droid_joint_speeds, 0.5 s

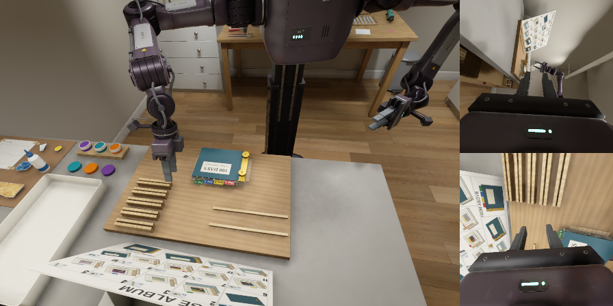R joints 106 85 -112 103 -66 -11 20, 481 -467 137, 33 -9 -94, -94 6 -33, 40. L joints 22 88 -91 117 39 43 -38, 336 195 132, 48 -88 0, 0 0 100, 24. Torso joints 796. Base. Camera 908 -265 663, -68 -3 -73, 4 100 -8

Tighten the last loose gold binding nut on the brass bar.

done
